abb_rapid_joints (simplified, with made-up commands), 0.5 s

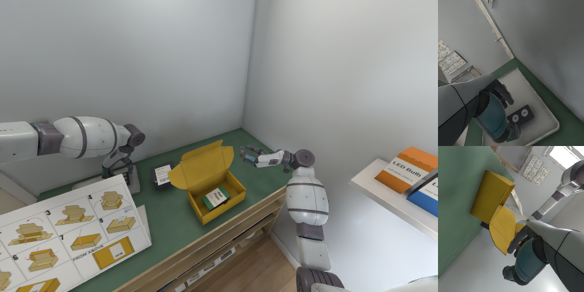R joints 26 13 20 101 99 -86 -151, 680 -250 1061, 86 51 1, -51 86 7, 32, tips 21 31 153, 30 84 154, 6 84 154. L joints 108 36 -124 75 81 -93 150, 751 399 931, 0 2 -100, 34 -94 -2, 51, tips 21 -22 153, 30 -94 155, 6 -94 154. Torso joints 540. Base. Camera 151 -15 1530, 77 -14 -62, -18 -98 0
T_ROB_R: MoveAbsJ [25.9,12.6,19.9,100.7,98.9,-85.5,-150.8], v10, fine, tool0;
T_ROB_R: g_MoveTo 32.0;
T_ROB_R: Set_thumb [21.4,31.4,153.4];
T_ROB_R: Set_index [29.9,83.9,154.3];
T_ROB_R: Set_middle [5.6,83.9,154.0];
T_ROB_L: MoveAbsJ [107.5,36.2,-124.2,75.4,81.4,-93.0,150.0], v10, fine, tool0;
T_ROB_L: g_MoveTo 51.2;
T_ROB_L: Set_thumb [21.4,-22.3,153.2];
T_ROB_L: Set_index [29.7,-93.9,154.7];
T_ROB_L: Set_middle [5.8,-94.0,154.5];
Set_torso [539.8];
Set_base [0.0,0.0,0.0];

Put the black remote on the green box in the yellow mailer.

T_ROB_R: MoveAbsJ [26.0,12.6,19.8,100.7,98.9,-85.5,-150.8], v10, fine, tool0;
T_ROB_R: g_MoveTo 31.9;
T_ROB_R: Set_thumb [21.4,31.4,153.3];
T_ROB_R: Set_index [29.9,84.4,154.4];
T_ROB_L: MoveAbsJ [105.5,35.1,-125.1,73.6,81.1,-90.7,150.5], v60, fine, tool0;
T_ROB_L: g_MoveTo 51.1;
T_ROB_L: Set_thumb [21.3,-22.5,153.2];
T_ROB_L: Set_index [29.7,-94.5,154.7];
T_ROB_L: Set_middle [5.8,-94.3,154.5];
Set_base [-0.1,0.0,0.0];
